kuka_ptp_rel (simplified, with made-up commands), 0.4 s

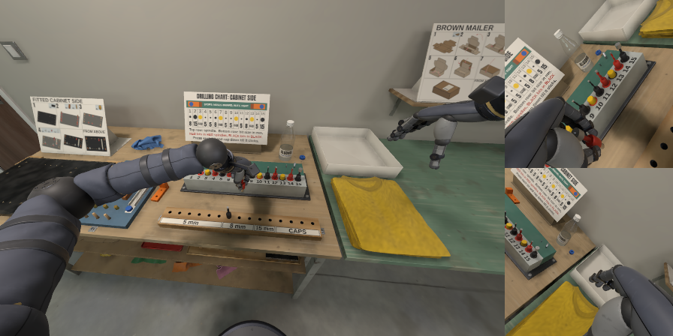R joints 1 113 13 108 108 -59 13, 480 -400 337, 0 0 -100, 98 17 0, 96, tips 15 -12 123, 21 106 124, 4 106 125, -13 107 122, -28 104 102. L joints 77 32 -78 108 54 -73 49, 543 32 146, 0 0 -100, -89 46 0, 10, tips 15 -32 124, 21 -58 126, 4 -56 126, -13 -50 122, -27 -53 109. Torso joints 662. Base. Camera 134 0 581, 75 0 -66, -1 -100 0

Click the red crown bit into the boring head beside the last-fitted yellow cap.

R: PTP_REL {A1 -0.01, A2 0.04, A3 0.04, A4 -0.04, A5 0.05, A6 -0.02, A7 -0.02}
L: PTP_REL {A1 0.87, A2 7.52, A3 1.17, A4 -8.81, A5 8.35, A6 7.48, A7 -15.28}
L: GRIP(0.0)
